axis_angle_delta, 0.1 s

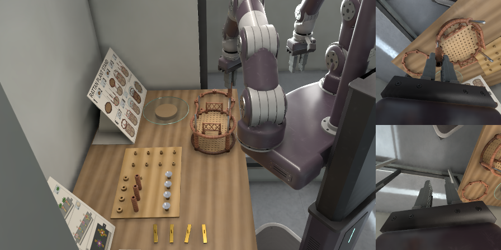R 292 -276 308, 1 0 -100, 34 94 0, 31. L 444 -61 255, 0 1 -100, -4 100 1, 17. Base. Camera -406 760 1010, 63 -45 -63, -61 -79 -5

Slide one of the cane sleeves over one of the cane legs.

right position: 0.0 0.0 0.0
left position: 0.0 0.0 -0.8; gripper: 0.0
base: 0.0 0.0 0.0
